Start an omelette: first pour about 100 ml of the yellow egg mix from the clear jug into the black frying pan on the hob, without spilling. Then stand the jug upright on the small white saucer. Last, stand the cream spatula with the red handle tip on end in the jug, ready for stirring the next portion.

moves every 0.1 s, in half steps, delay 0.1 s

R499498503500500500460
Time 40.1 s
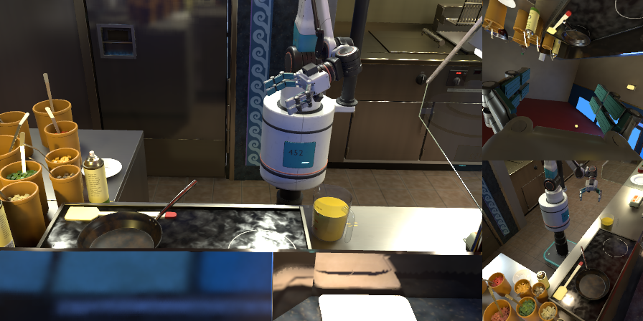C530 R531621555414534463541506409120e566526664

R501500502497502499460
R506502499494506496460
R514506496488512493500
R519512493481516489460
R524516489476520487460
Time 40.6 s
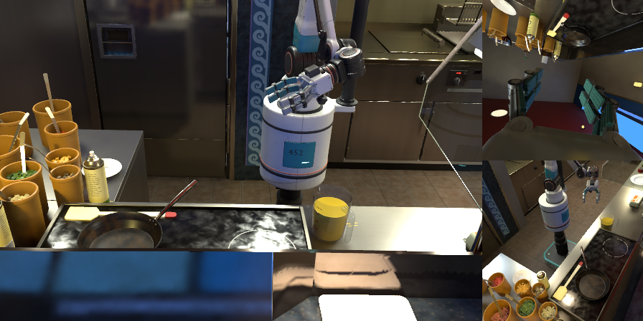C530 R533622554413535466535498406073e567526661

R526518490474522488460
R526520490476522487467
R526520490476522487500
R526522490476522487500
R526524490476522487500
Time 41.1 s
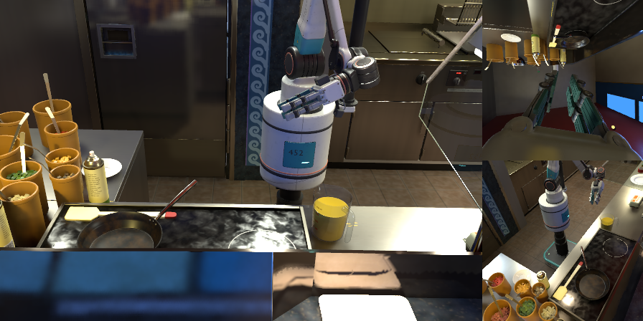C530 R541628550411539476513472405026e571528648

R526522490474524488500
R526524490474524488500
R526524490476522487500
R526524490476522487500
R526526490474524488500
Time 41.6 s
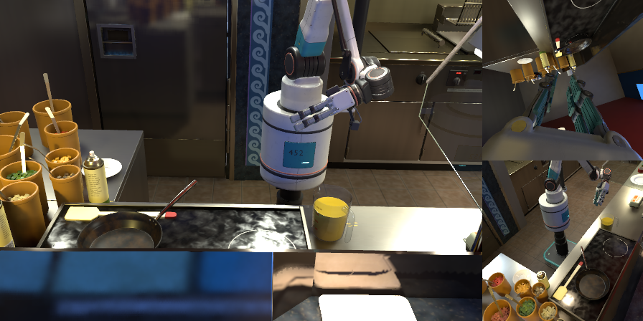C530 R549636546411544486489450414026e576532637

R528526489474524488500
R528524489474522488500
R526524490474522486500
R526524490476522487500
R525524488476522487500
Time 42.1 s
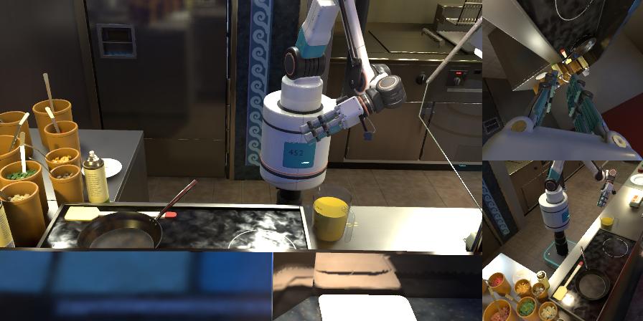C530 R557643543414551494465433434026e580535629

R527524487474522488500
R526522490474522488500
R526520490474522486500
R525520488475522485500
R525518488476522487500
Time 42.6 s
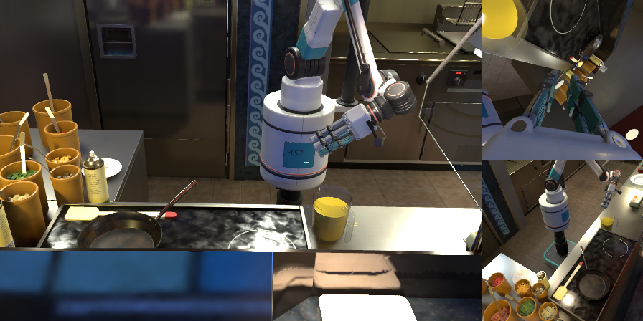C530 R565650539420560498445426462026e583539623

R527518487474522488500
R528518489474522486500
R526518490475522485500
R525516488475522485500
R527516487474520486500
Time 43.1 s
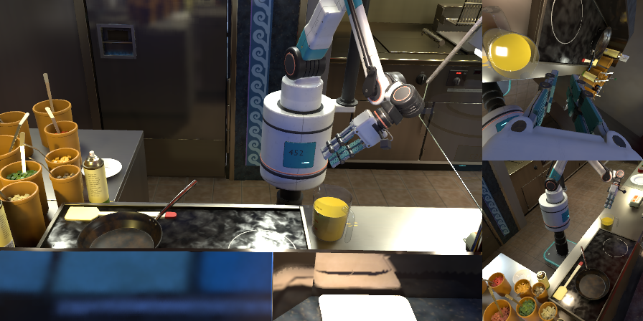C530 R573656535428569499431428493026e585541620

R527516487474520486500
R527516487475522485500
R527516487475522485500
R526516490476522487500
R526516490476522487500
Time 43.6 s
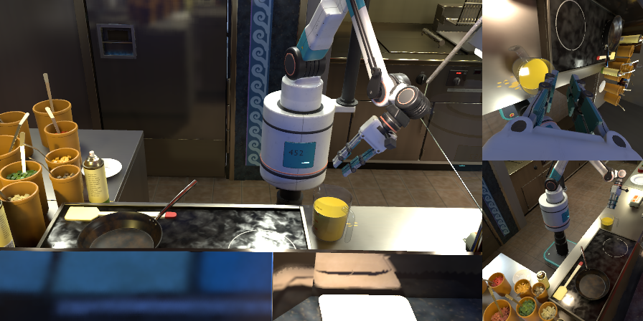C530 R582661531436577496425439525026e586542619

R527518487475522485500
R527518487475522485500
R527520487475522485500
R528524489474522488500
R528526489474524488500
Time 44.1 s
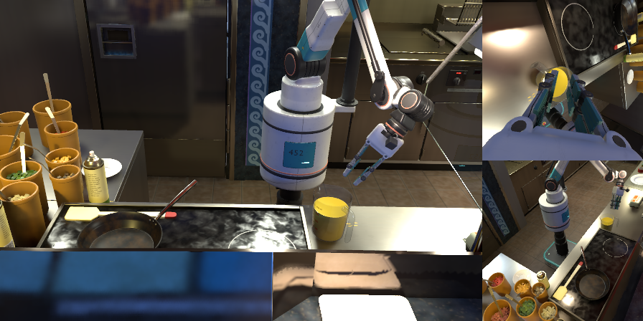C530 R590667527445583490427458554026e588543617

R528528489476524487500
R525532488474522488500
R525536488475522490500
R526540490475524490500
R525546493475524490500
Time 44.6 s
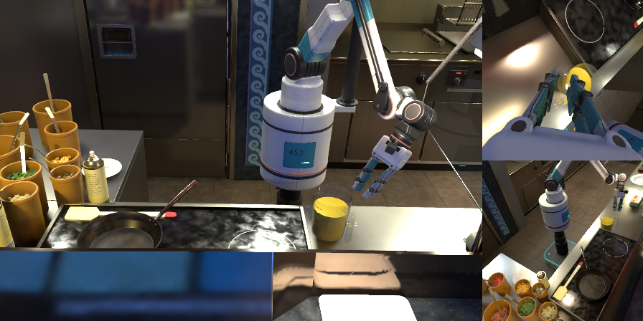C530 R598677523450585481439481577026e592547613

R522548494476522491500
R516542497480518494500
R510530498485512496500
R504516500492506497500
R499504503497502499500
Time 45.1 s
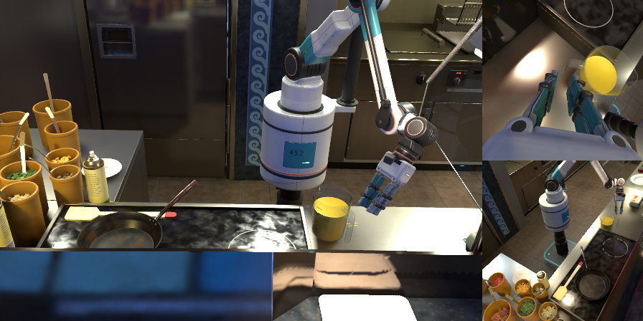C530 R603689521451583474453500588026e598554606

hold
R499498503
hold
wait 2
R496494502
hold
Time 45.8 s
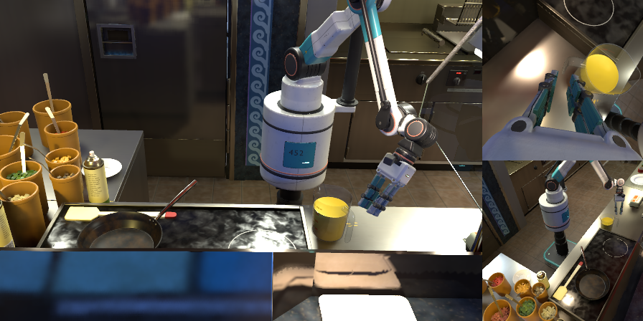C530 R603690521451583474453500588026e599555606

R497496504
R497496504
hold
R496500500
R488514497
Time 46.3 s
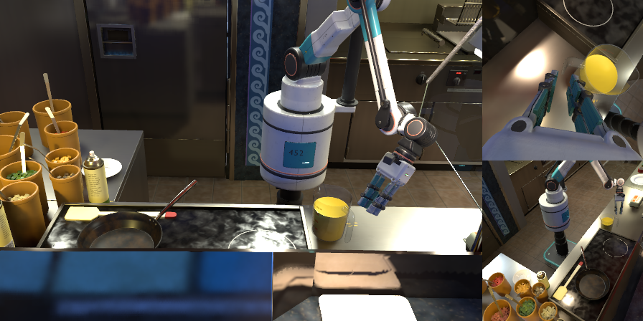C530 R603689521451583474453500588026e598555606

R479530492
R469544486
R461556483
R459558484
R463554487
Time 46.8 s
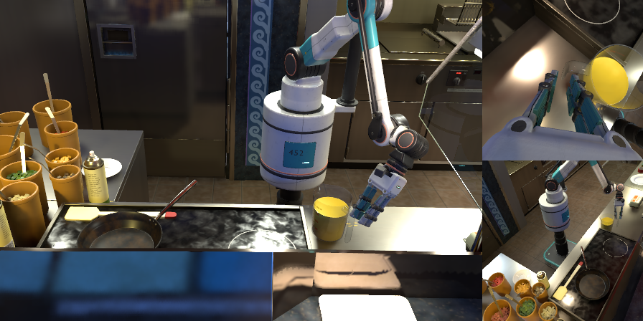C530 R597700518451583474453500588026e598562599

R471540489
R479528492
R484522494
R487518495
R490508498
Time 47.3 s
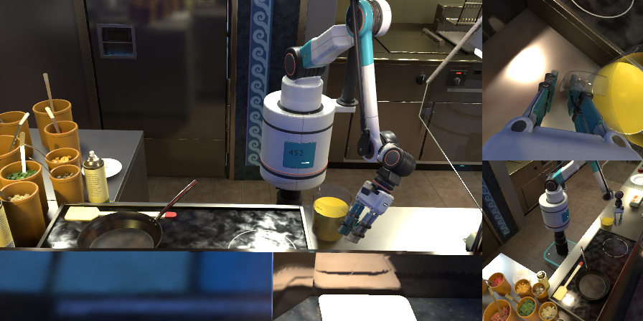C530 R590711515451583474453500588026e597570591

hold
hold
hold
R499498503500500500474
hold
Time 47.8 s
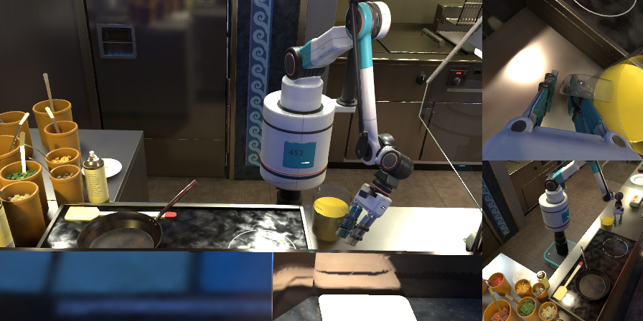C530 R588713514451583474453500588026e596571590

hold
hold
hold
hold
hold
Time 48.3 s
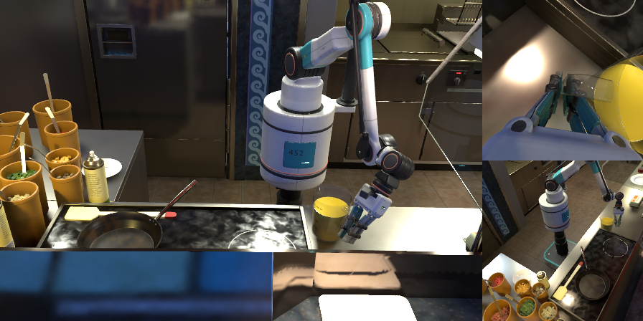C530 R588713515450583475453498588010e597571590

hold
R500486500
R500474500
R506466499
R513462499
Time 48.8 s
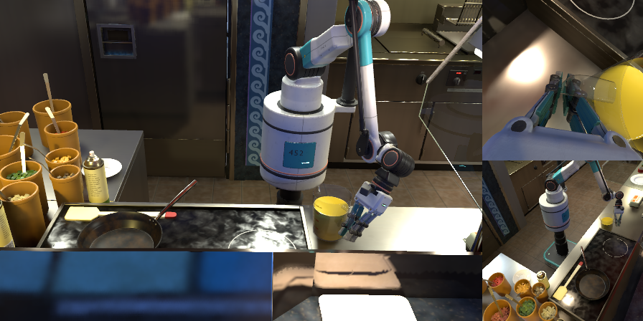C530 R589710514451583473453502588010e596570591

R513462500504498503500
R512464501
R505474502
hold
R499494503
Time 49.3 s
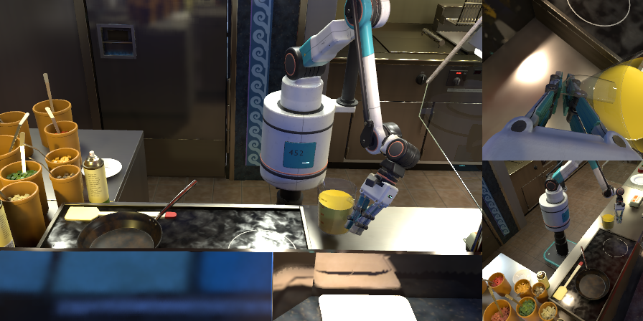C530 R592703513452583471453503588010e596564595

R499494503507500506500
R499492503509500505500
hold
R499492503506500504500
R501482502
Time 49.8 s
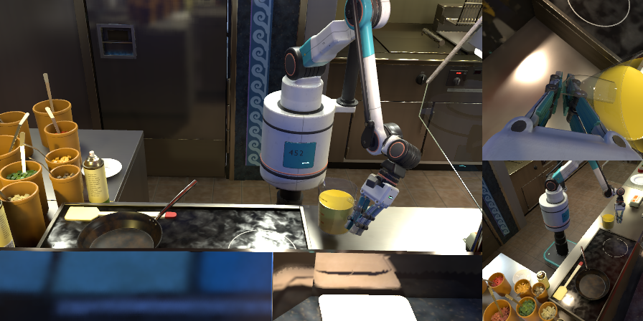C530 R592704513451583473452501588010e596565595

R504468500506498504500
R504452498506494504500
R497438495504492505500
R481426489504486503500
R462422485504480503500
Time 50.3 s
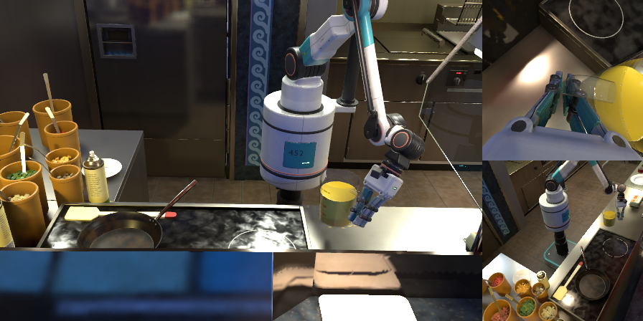C530 R593693512452583471448500585010e594559599

R435430484504476505500
R415444483504474505500
R403460481504472503500
R399472483503474505500
R398480486503474505500
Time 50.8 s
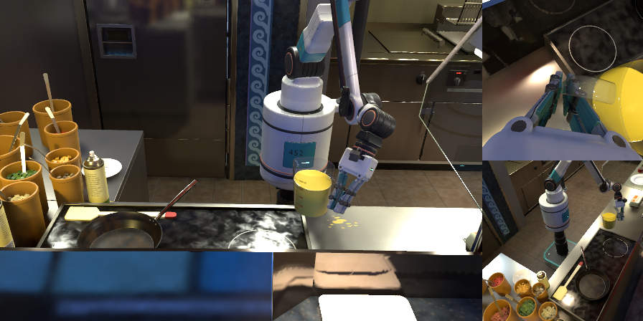C530 R572679506461583460429501570010e580547609

R398484486504474505500
R397486487504476505500
R395486488502476504500
R397488487501476502500
R397488488501476502500
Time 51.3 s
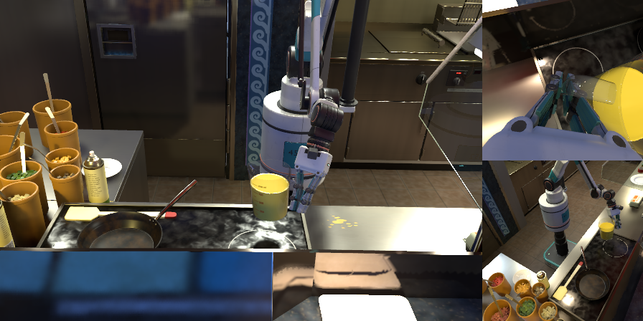C530 R547677502472583452415502553010e565544611

R397486488499476498500
R397484488498476496500
R397482488497478495500
R399482488498478492500
R399482488497476488500
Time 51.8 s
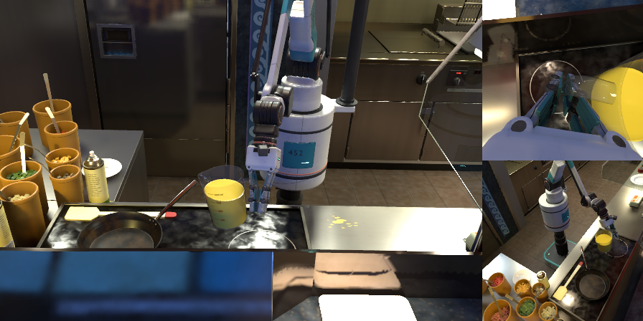C530 R516675497495583444405513529010e548545612

R401482487498476486500
R405484487498478486500
R413484490498480486500
R428484492499484487500
R444486493500488491500
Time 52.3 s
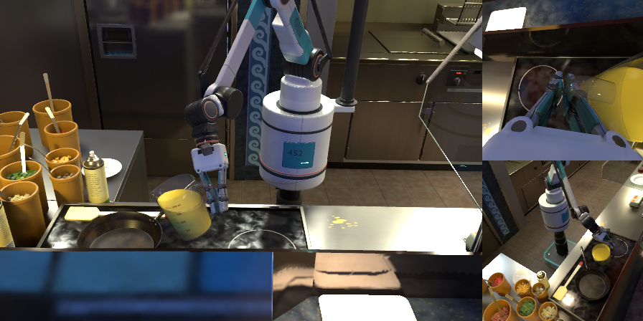C530 R490672493524579443406534506010e528554610

R463490495500492496500
R475490498499494498500
R488490503
R497492504
hold
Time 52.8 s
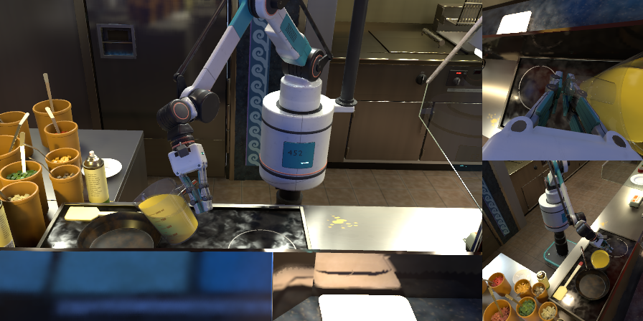C530 R482671492534576445409541500010e519561607

R502492504499500507500
R502492504497500508500
hold
R502492504498500505500
hold
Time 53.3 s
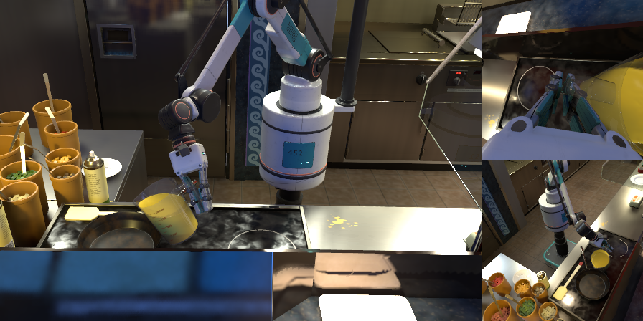C530 R482671492533576444408540500010e519560608

hold
hold
hold
hold
R502490504499500507500
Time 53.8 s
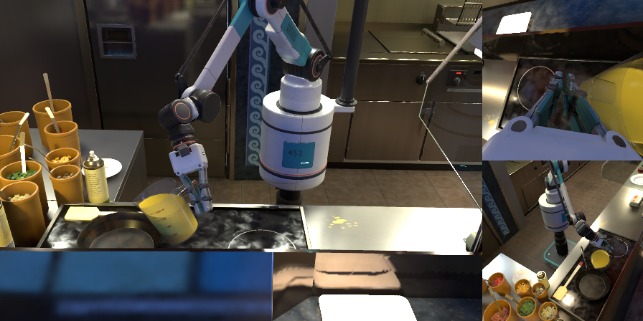C530 R482671492534576444408540500010e519560608

hold
hold
hold
hold
hold
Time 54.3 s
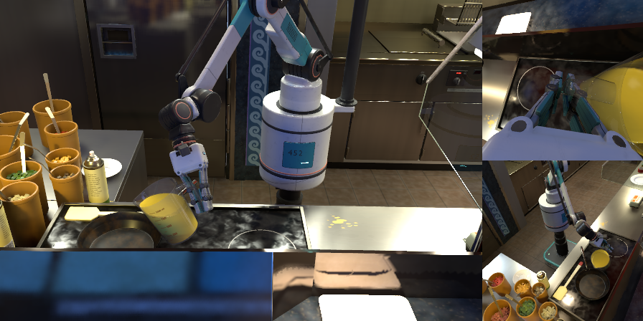C530 R482671492533576444408540499010e519560608

hold
hold
hold
hold
hold
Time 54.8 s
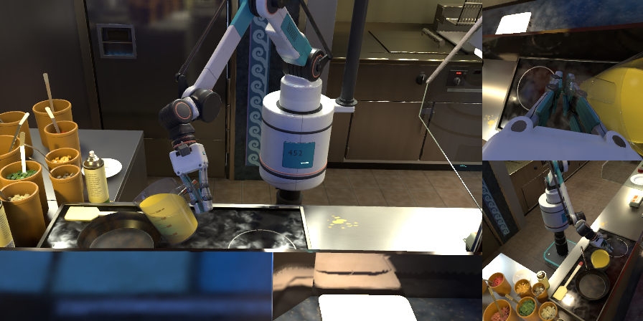C530 R482671492533576444408540499010e519560608

R503492505500498500500
R503494505500498496500
R500496504502498495500
R500498504502500495500
R500496504499500494500
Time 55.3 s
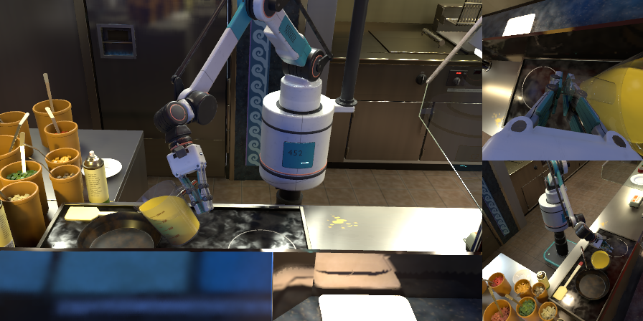C530 R482672492539574445411546499010e518562607

R500494504497500495500
R499492503500500496500
R499490503500500496500
R497490504499500494500
R497490504499500494500
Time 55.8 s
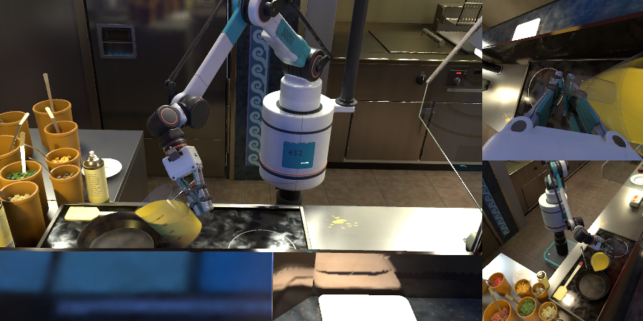C530 R481672492547569445417556499010e514566606

R495490504499500494500
R497488504499500494500
R496488502499500494500
R497488504500500496500
hold
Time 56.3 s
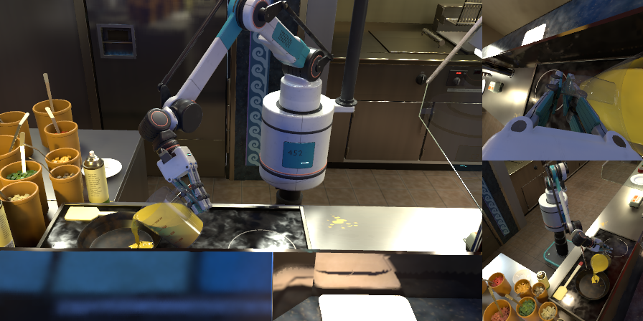C530 R480671492554564445423564498010e511570605

hold
R502492504500500504500
hold
R499492503499500503500
hold
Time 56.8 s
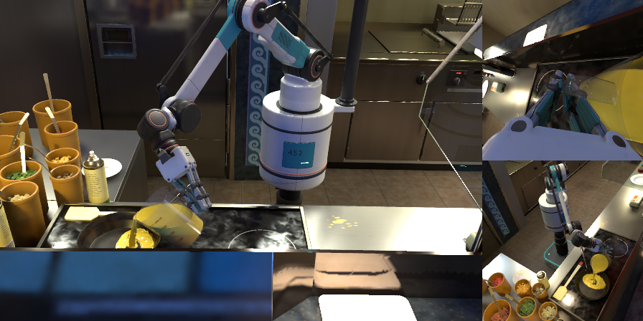C530 R480671492555562445425566499010e510570605

hold
hold
hold
hold
hold
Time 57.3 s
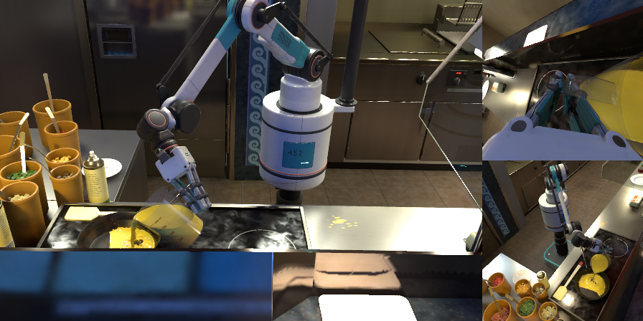C530 R480671492556562445425566499010e510570605

hold
hold
R504494503501500506500
R506496504500500513500
R509498505499500521500
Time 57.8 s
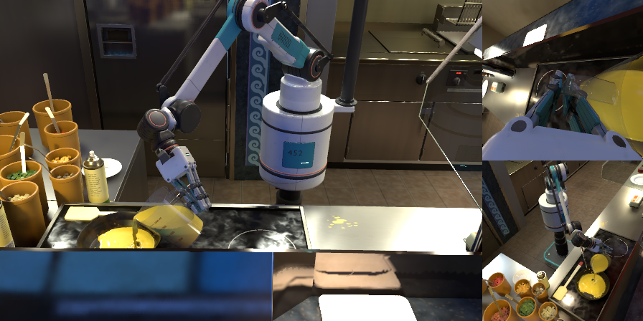C530 R480671492554563445424565499010e510570605

R511498504498500525500
R510496502501500526500
R506494504500500524500
R504490505498500525500
R504484503498500525500
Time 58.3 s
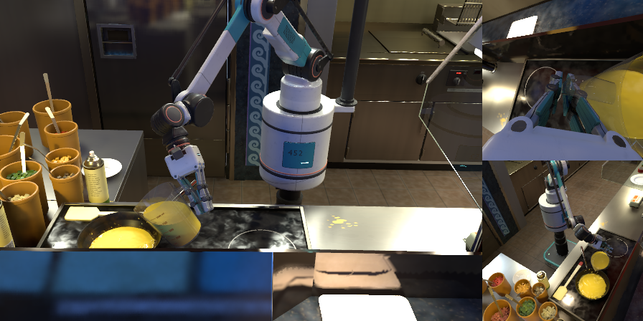C530 R482672492541573445412548499010e516564606

R504480503500500524500
R502484504499500516500
hold
R499494503500500504500
hold
